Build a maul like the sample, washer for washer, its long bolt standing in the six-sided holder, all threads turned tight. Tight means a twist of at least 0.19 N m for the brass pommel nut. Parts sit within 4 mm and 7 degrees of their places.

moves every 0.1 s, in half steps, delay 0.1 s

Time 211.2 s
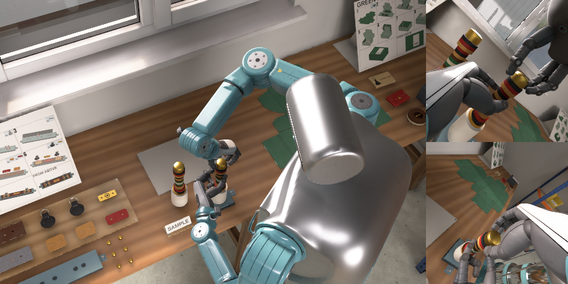C554 R524830472500600500588500547039t515520624i524573625m506574625e547756504 L523845471564504577577500436012t515471624i516434625m506455563e537823356

Rt500506500i500495500m500495500
hold
Rt500506500i500495500m500495500
Rt501500500i500494500m500495500
Rt501502500i499499500m500499500
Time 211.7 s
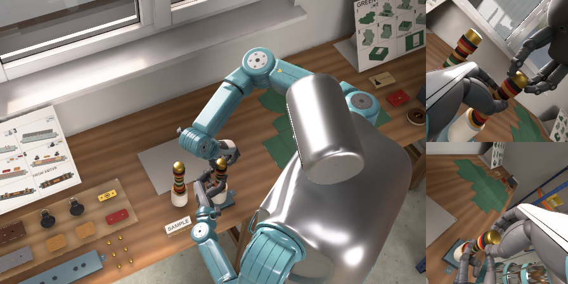C554 R524830472500600500588500547030t515524625i524568625m506569625e547756504 L523845471564504577577500436012t515471624i516434625m506455563e537823356

Rt501514496i499494498m500495498
Rt502527491i498489496m499490495
Rt503534487i498485495m499486494
R500500500500514500500i498485495
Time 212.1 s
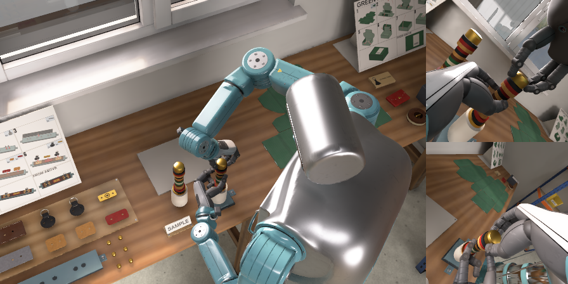C554 R524830472500600500588500547025t515526624i524567625m506566624e547756504 L523845471564504577577500436012t515471624i516434625m506455563e537823356

R500500500500544500500i498484495m500486494
R500500500500574500500t504529489i498485495m500487495
R500500500500596500500t504530489m500486495e530512531
R500500500499608502500i497484495
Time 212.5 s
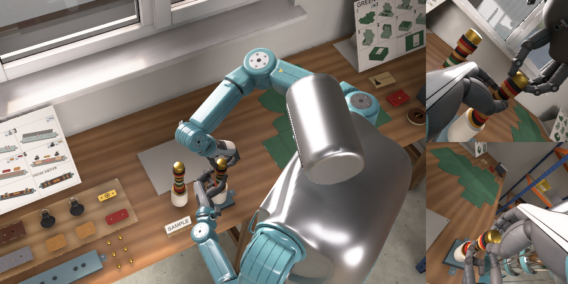C554 R524830472500600501599500511025t514527624i524566625m506566624e551759507 L523845471564504577577500436012t515471624i516434625m506455563e537823356

R498500499499614502500i497485495m499487495
R498500499500616500500t504528490i498486496e562510551
R498500499500614500500t504527491m499488495
R498500499499614502500t504524492i498488496m500490496e582504554 Lt503483495
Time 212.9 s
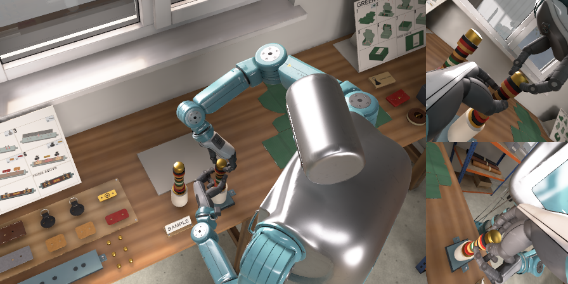C554 R523830472500600501575501434025t514527624i524566625m506566625e563761518 L523845471564504577577500436012t515471624i516434625m506455563e537823356

R499500502499614502500t503517496i498491498m500493498
R499500502499614502500t503520494i498490497m500492497e590492548
R499502502500614500500t502519495
R499502502500608500500
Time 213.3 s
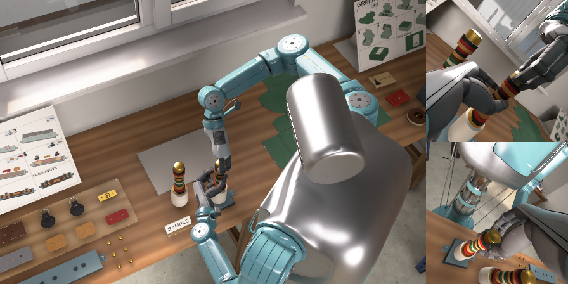C554 R523830472500600501502501400025t515526624i524567625m506566625e581760528 L523845471564504577577500436012t517471624i516434625m506455563e537823356

R499500502499592502500t503524492i498488496m500490496
R499502502499580502500t504531489i498485496m500487495
R500502500497578501500t504533487i498484495e541504507
R500500500497578501500e545536500
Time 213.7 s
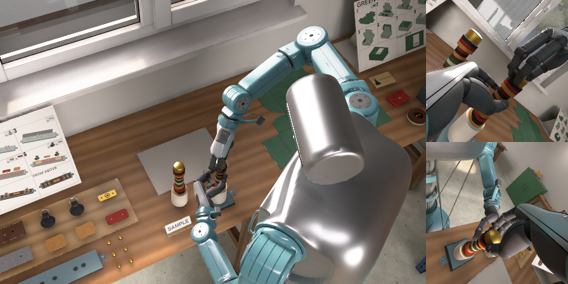C554 R523830472500600501446501416025t515526624i524566625m506566624e590758531 L523845471564504577577500436012t516471624i516434625m506455563e537823356

R500502500500578500500t504532488m499486495e545566493
R499500502500576500500t504530488e536576485
R498500503500568500500t505528490i497485496m499487495
R498500503501550503500t504526491i497487496m500488495
